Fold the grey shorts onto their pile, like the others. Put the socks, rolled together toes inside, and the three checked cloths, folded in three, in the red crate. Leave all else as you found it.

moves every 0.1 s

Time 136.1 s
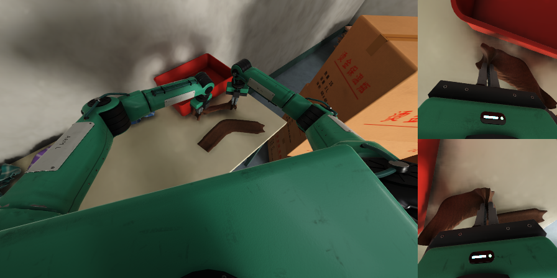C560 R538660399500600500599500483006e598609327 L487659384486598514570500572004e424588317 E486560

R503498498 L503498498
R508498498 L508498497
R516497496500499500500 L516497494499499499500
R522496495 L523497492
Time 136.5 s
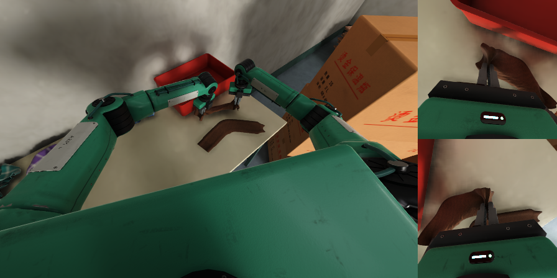C560 R544659398500600500599500484006e601608326 L492658382486598513569500572004e427588318 E486560

R526496493500499500500 L526496491499499499500
R526496491 L527496489499499498500
R525496490500499500500 L525496488
R522497490 L523497487499499498500
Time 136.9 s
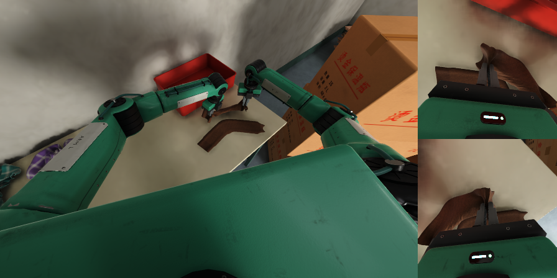C560 R553658395500600500599500485006e610606321 L502658379488599511568500573004e434589318 E486560

R520497489500499500500 L521498487e515500500
R518497488 L518498487499499498500e513500501
R516498488500499500500 L516498487499499498500e510501500
R513498489500498499500 L514498486498499498500
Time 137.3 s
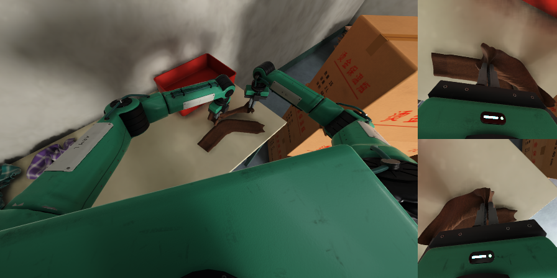C560 R562658390500600500599500487006e618605316 L511657373490599509567500574004e438589318 E486560

R511498489 L512498487
R510499488499499500500 L510499488499499499500
R509499489 L509499488499498499500
R507500489500499500500 L507499488499499499500
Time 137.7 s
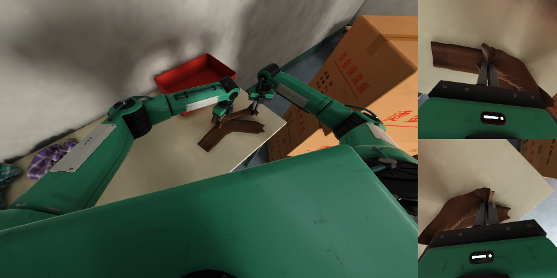C560 R566658386500600500599500488006e622603313 L515657368492599507566500576004e440591317 E486560

R502504488 L503501488
R498508486 L498503486500500499500
R493512483 L493504484
R490515481 L490505482
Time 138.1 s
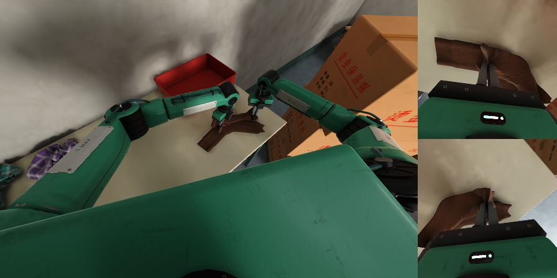C560 R565662380500600500599500489006e625604309 L514659362493599507566499575004e436593317 E486560

R489515480 L490505481
R489515480 L491505482
R490513482 L492503483e489502499
R491511483 L492502483
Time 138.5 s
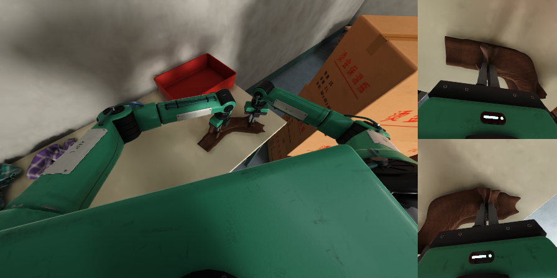C560 R561669372500600500599500489006e625606306 L511661355493599507566499575004e430595316 E486560

R491509484 L492500485
R492508485 L493501487
R494505489 L495500490
R497503493 L497500494
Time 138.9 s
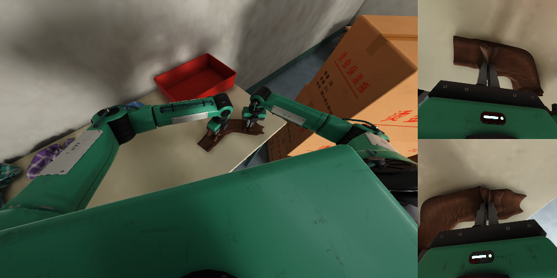C560 R558672367500600500599500489006e626608305 L508661350493599507566500575004e426596315 E486560

R498501497 L498499497
L499499498
hold
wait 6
L499501498
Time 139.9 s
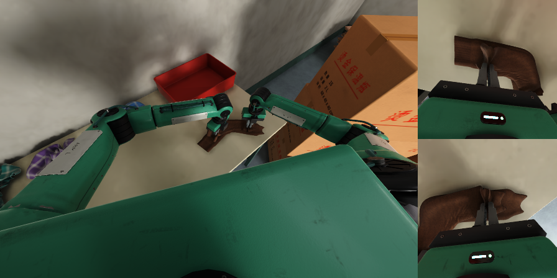C560 R558672367500600500599500489006e626609305 L508661350493600507566500575004e425596315 E486560

R500499498 L499504498
L499508497
R500500497 L499511496
R499500497 L499513496
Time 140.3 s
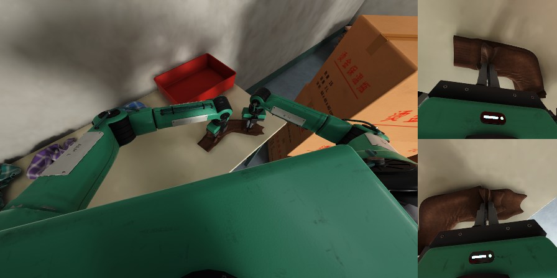C560 R558673367500600500599500489006e626608304 L508665349493600507566500575004e425598314 E486560

R499500497 L499513497
R499500497 L499513497
R500500497 L498513496
L499510497
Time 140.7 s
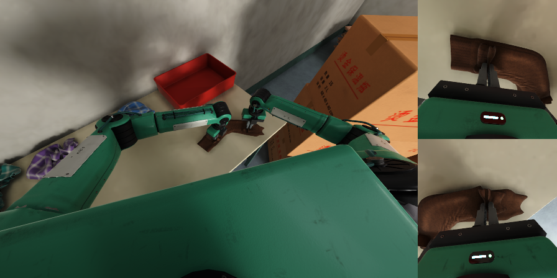C560 R558673366500600500599500489006e626609304 L508671348493600507566500575004e426601313 E486560

R500499498 L499505498e502500500
hold
L499500499
hold
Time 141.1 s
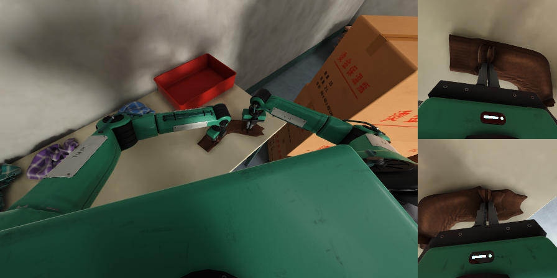C560 R558673366500600500599500489006e626609304 L508673348493600507566500575004e426601313 E486560

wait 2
R501499499500500500504 L498500497500500500510
R503499498500500500513 L497500495500500500515
R505499498 L496500495
R505499498501500500510 L495499495500499500510
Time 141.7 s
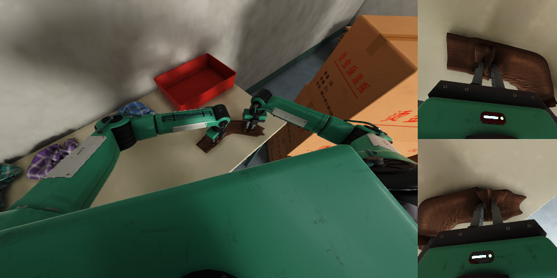C560 R559673366500600500599500489019e627608303 L507673347493600507566500575019e425602312 E486560

R505500499 L495500495
R504500499500500500510 L496500495500500500510
R505499499 L496500495
R505499498500500500509 L496500495500500500510
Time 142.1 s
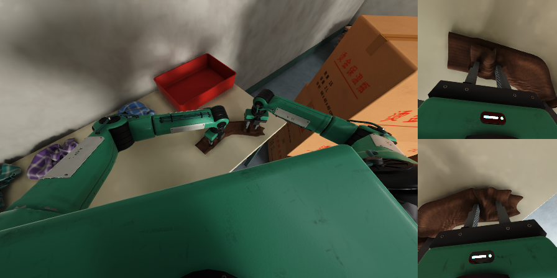C560 R561673365500600500599500489039e629607302 L505673345493600507565500576039e423602312 E486560

R505499498 L496499495
R504499498500500500510 L496499495500500500510
R504499499 L496500495
R504499499 L496500495
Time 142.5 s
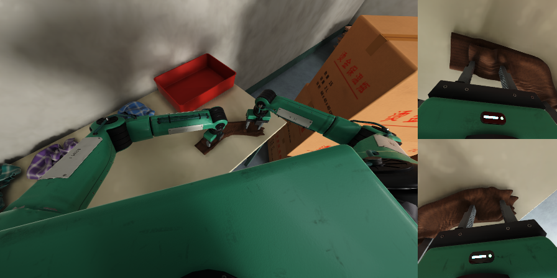C560 R563673365500600500599500489058e630606301 L504673344493600507565500576058e421602312 E486560

R503499499
hold
hold
R499496499 L500496499
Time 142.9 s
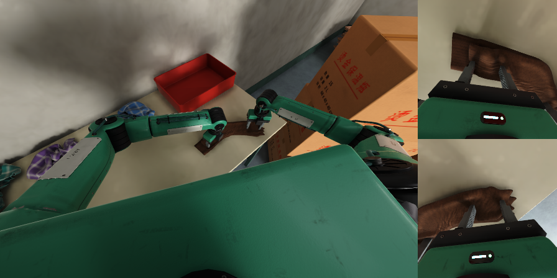C560 R564673365500600500599500489058e631605301 L503673343493600506565500576058e420602311 E486560

R499492499 L499490499
R500484499 L498481498
R500479499 L498473498e496486506
R499481499 L497471497500502500500
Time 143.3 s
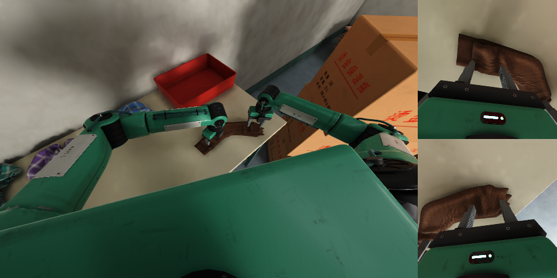C560 R564667365500600500599500489058e632603301 L503664343493600507566500575058e419599313 E486560

R499486499 L495473495499504500504
R500489499 L493474494499505499500
R500490499 L491474493499506499505
R500491499 L488475491499506499500
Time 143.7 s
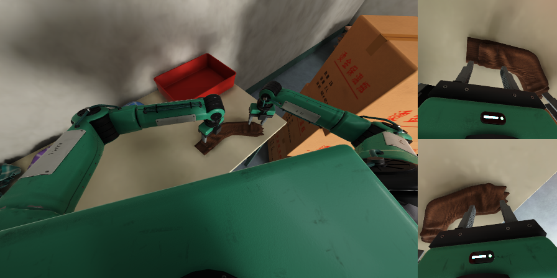C560 R565663365500600500599500489058e632602301 L500654341494600506571500571064e414594314 E486560

R501491499 L487476489499506499500
R502492499 L485477487499506500500e481487499
R502493499 L482478485499505500504e480486498
R503493499 L480478484499505499500
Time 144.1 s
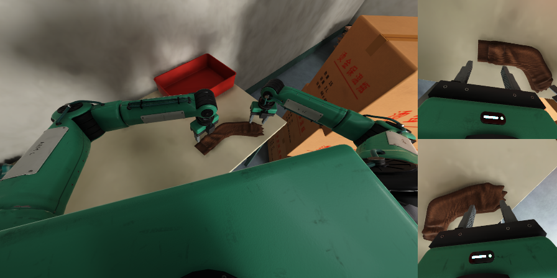C560 R565660365500600500599500489058e633600301 L493644335496600505577500564068e406589313 E486560

R503493499 L478479482499506499500
R502494499 L475480481499506499500
R502494499 L473481479498506500504
R503495500 L471482478498506500500
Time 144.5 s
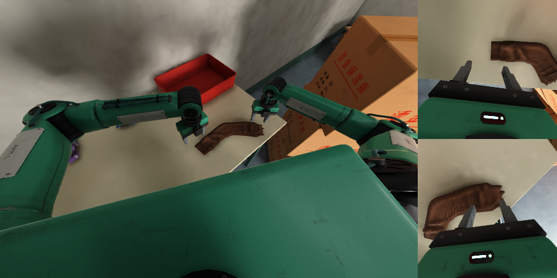C560 R567657365500600500599500489058e634599301 L482635327497600504583501556072e394585310 E486560

R504495500 L470483476499506499500
R505496499 L467485474499506499500e466490482
R505496498 L465487472499505500504e463490479
R505497499 L462488471499505500500e464491475
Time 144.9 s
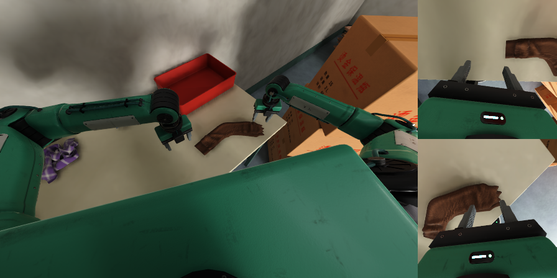C560 R569656365500600500599500489058e636597300 L468629316498600503587500549076e379581302 E486560

R505497500 L461489470498506499500e462490470
R505497500 L459491469498506499500e460492464
R505497499 L457494468499506500503e460493459
R505498499 L459496469499505500500e463493457
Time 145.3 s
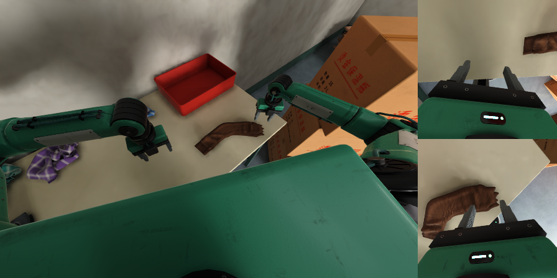C560 R572655366500600500599500489058e637596299 L450626303499600501591500541079e361577287 E486560

R505498499 L465497472499504500500e468493459
R504499499 L475498480499503500500
L484499487499502500500
R501500500 L493500494
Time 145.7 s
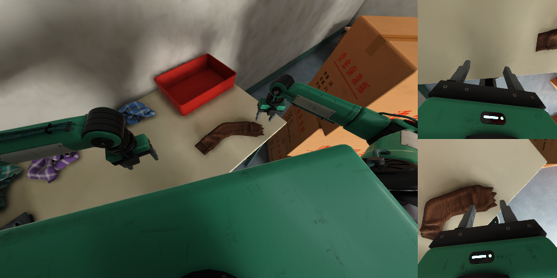C560 R573655366500600500599500489058e638595299 L440625296500600500593500537079e351575273 E486560

L498500498
hold
hold
R500501497
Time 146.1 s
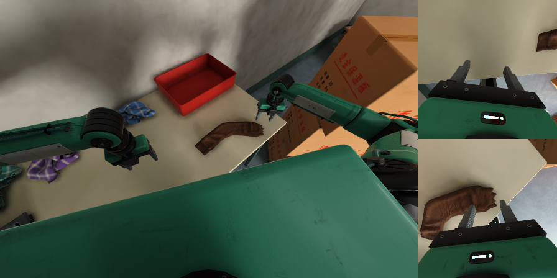C560 R574656366500600500599500489058e638595299 L440625296500600500593500537079e351575273 E486560

R501506494500500501496
R502513491500500503500
R504519489501499504494
R503522490501499504500
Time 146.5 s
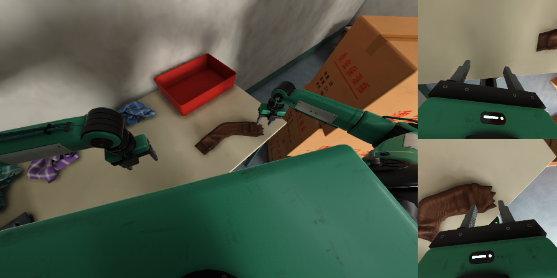C560 R575661363496600500599504489051e640594296 L440625296500600500593500537079e351575273 E486560

R502524492500499504500
R500524496
R499523498500500501500
R499517499
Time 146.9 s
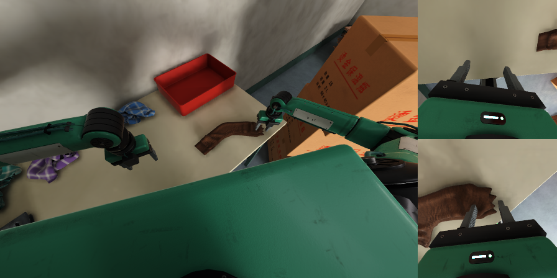C560 R575673361492600500599508490051e640597293 L440625296500600500593500537079e351575273 E486560

R500510499501500500500
R500504499
hold
hold
hold
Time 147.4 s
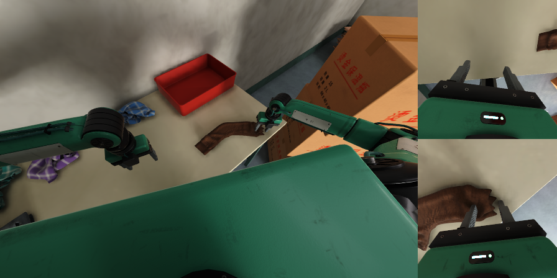C560 R575674362493600501599507490051e640598294 L440626297500600500593500537079e351575273 E486560

R498501499500500501491
R496501499500500501483
R495501499
R495501499500500500490
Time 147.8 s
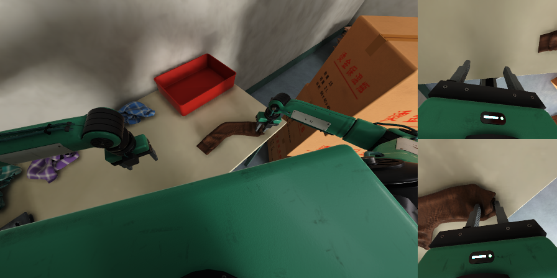C560 R574674362492600501599508490025e639599294 L440625296500600500593500537079e351575273 E486560

R495501499
R496501499500500499490
R495501499500500500490
R496502499500500500494
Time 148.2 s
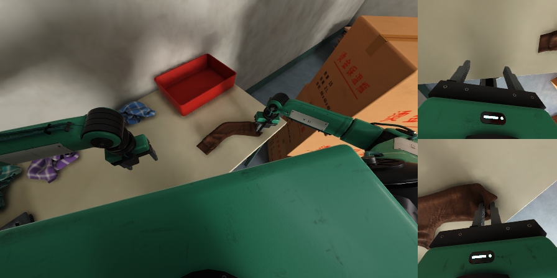C560 R572674362491600501599509490008e638600295 L440625297500600500593500537079e351575273 E486560

R496502499
R496502499
R495502499
R495502499
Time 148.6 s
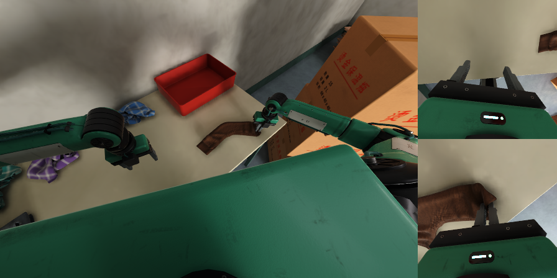C560 R570674362492600501599508490007e637601295 L440625297500600500593500537079e351575273 E486560

hold
hold
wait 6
R499500498500500498500
R499497498499500497500
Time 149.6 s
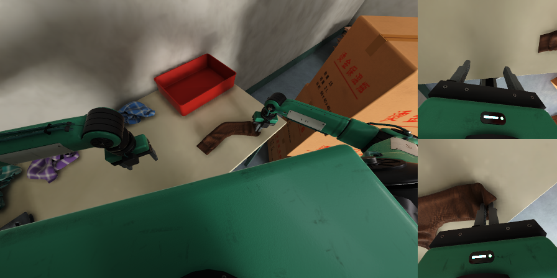C560 R570674362494600501599507490007e637601296 L440625297500600500593500537079e351575273 E486560

R498492499499500495500
R498487500500500492495
R497485500500500489500
R495486499499500488500
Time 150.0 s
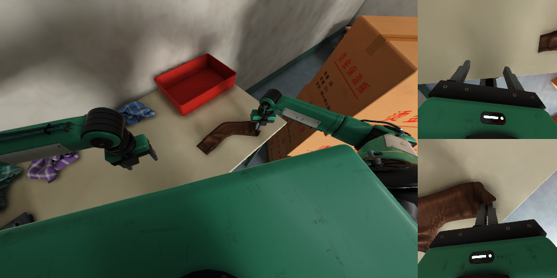C560 R569669362506600500599494490005e634602299 L440625296500600500593500537079e351575273 E486560

R494489499499500486500
R494492500499500484500
R494493500499500484500
R493494500498500484500
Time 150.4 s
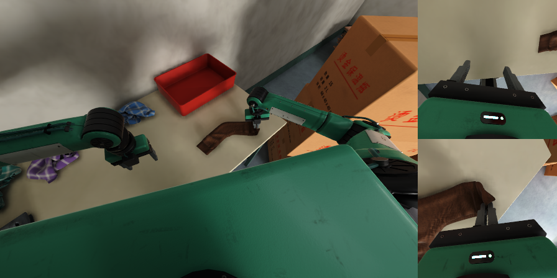C560 R566666362528596497595472491004e626606307 L440625296500600500593500537079e351575273 E486560

R493495499498500484500e474506523
R492496499499500484500e475500525
R493496500499500484500e475496526
R493498500499500484500e475494526
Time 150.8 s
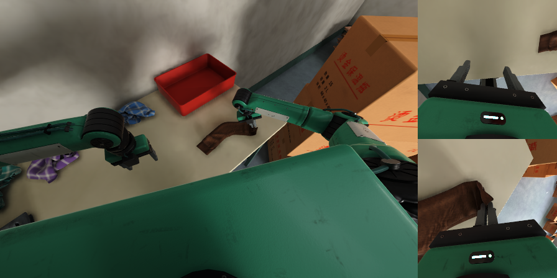C560 R563665362550586495586449492004e616607317 L440625296500600500593500537079e351575273 E486560

R494500499499500484500e474484531
R494501499499500484500e473474535
R495502500499500484500e469470536
R495504499499500484500e465474532
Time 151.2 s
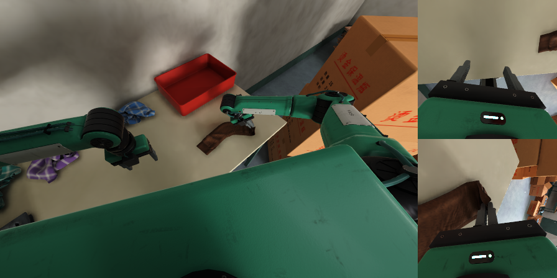C560 R561666363570571493571430493004e605597331 L440625296500600500593500537079e351575273 E486560

R496505499499500486500e465481526
R496504499499500488500e468487520
R498503499499500491500e476492513
R499501499499500495500
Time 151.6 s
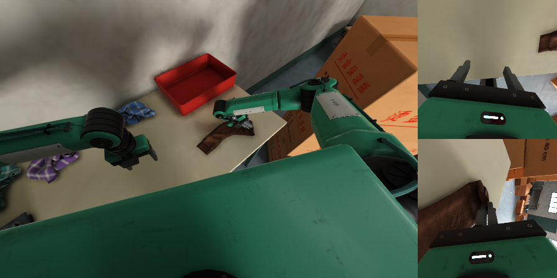C560 R559667363580559492559419494004e593591340 L440625296500600500593500537079e351575273 E486560

R500500499500500498500
Re495499502
R500500499
hold
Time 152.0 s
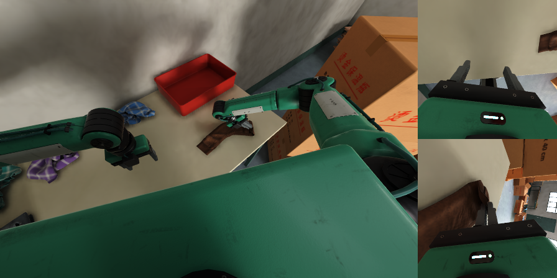C560 R559668363581558492558419494004e591590341 L440626296500600500593500537079e351575273 E486560

hold
L500499499
R501500499
hold
R500500499
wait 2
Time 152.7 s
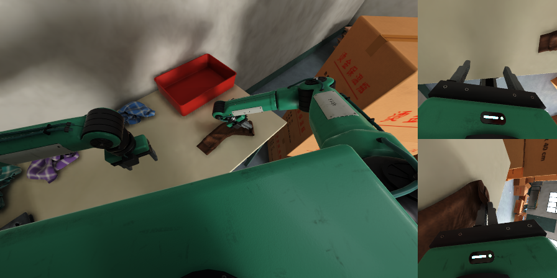C560 R559668363581558492558419494004e591590341 L440626296500600500593500537079e351575273 E486560

hold
R497500499
R493500499e489497505
R491500499e486494507
R491499500e487495506
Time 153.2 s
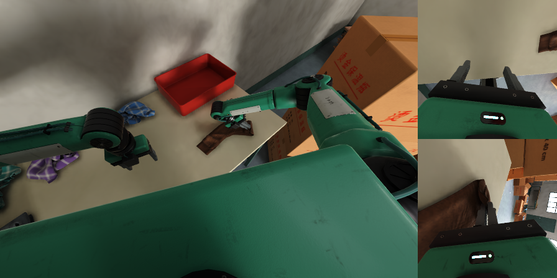C560 R557668363581558492558419494004e588589342 L440625296500600500593500537079e351575273 E486560

R491500500e487496505
R492500500e487496505
R495499500
hold
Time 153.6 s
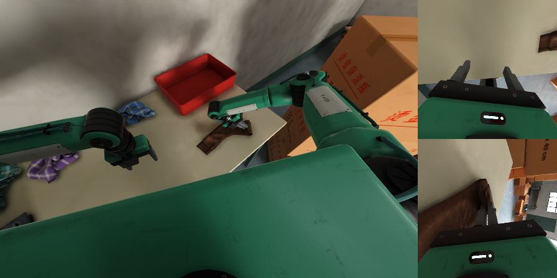C560 R553668363581558492558419494004e584587344 L440625296500600500593500537079e351575273 E486560

hold
hold
hold
R500498499500500501510
R500497499500500502522e498492503
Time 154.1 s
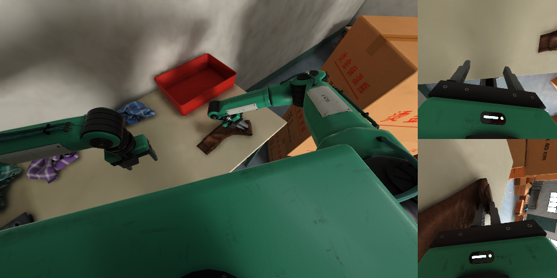C560 R553668363580559492559419494023e584587344 L440625296500600500593500537079e351575273 E486560

R500496499500500503500e499488504
R500496500500500503500e500490503
R500498499500500502500e500495501
R500499499
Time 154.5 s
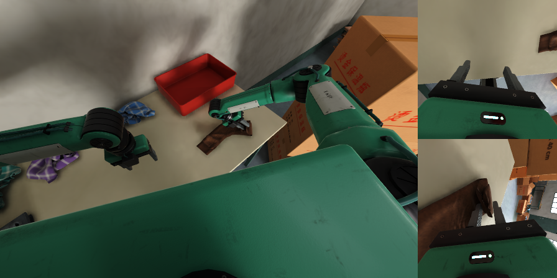C560 R553667363578562492561421494026e585583345 L440625296500600500593500537079e351575273 E486560

hold
hold
R497498500500500501500
R492497500500500502503e492493504
R486496500500500504500e486487507
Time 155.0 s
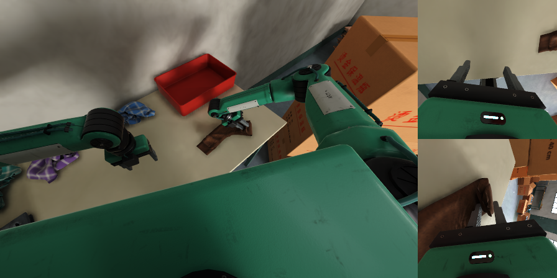C560 R551667363577563492563422494029e583582346 L440625296500600500593500537079e351575272 E486560

R482494501501500505500e486485507
R483492501501500506500e493488504
R488490500501500508505
R495488500501500513500
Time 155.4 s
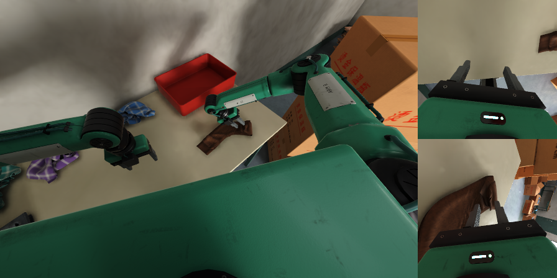C560 R545664364572569493568427493034e582576347 L440625296500600500593500537079e351575272 E486560

R501486499501500516503
R506483499501501517500
R508483498501501517503
R508487498501500517500
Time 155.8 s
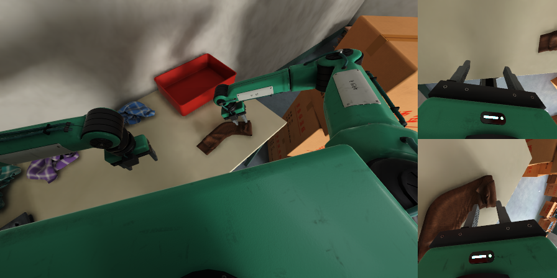C560 R546658364552585495585448491040e597570343 L440625296500600500593500537079e351575272 E486560

R508492499501500518500
R510497499501500517500
R512500498501500517503
R513501497501500517500
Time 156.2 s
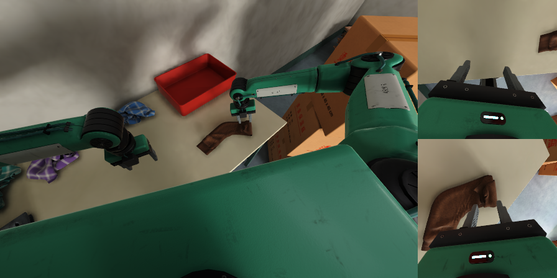C560 R549656364531595497594468491043e614568334 L440625296500600500593500537079e351575273 E486560

R515501497501500517500
R515500498502500516500
R514500498502500513500
R510500498501500509500
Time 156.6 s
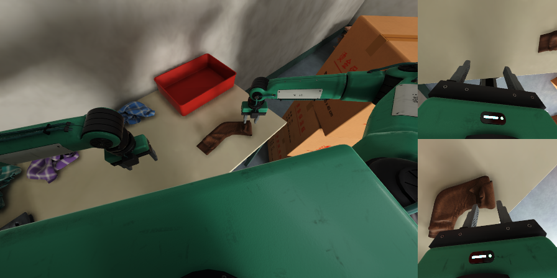C560 R556656363506600500599494490043e629568322 L440625296500600500593500537079e350575273 E486560

R505500499500500506500
R502500499
hold
R500499499
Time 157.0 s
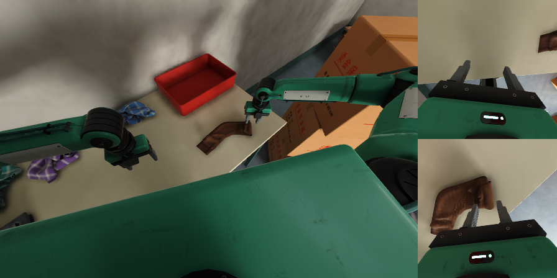C560 R558657363500600500599500490043e632568319 L440625296500600500593500537079e351575273 E486560

hold
hold
R501502499500500502500
R503506500500500505500
R505512500501500508500
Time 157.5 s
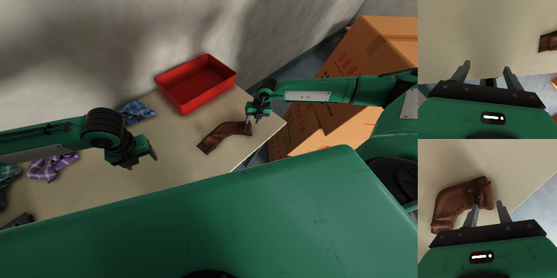C560 R558658363497600500599503490043e633568317 L440625296500600500593500537079e351575273 E486560

R505517500501500511500
R503519500501500512500
R501520501501500510500e503506495
R499521500501500507500e499506500
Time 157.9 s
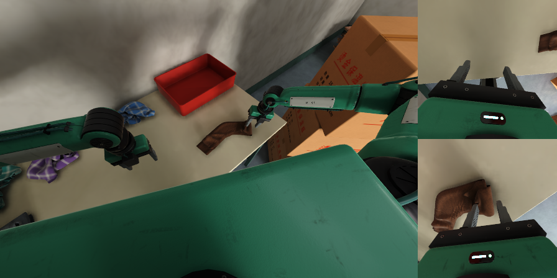C560 R559667364481598502598519490043e636571313 L440625296500600500593500537079e350575273 E486560

R499520499501500504500e497507502
R499515498e496507503
R499509499e496504504
hold
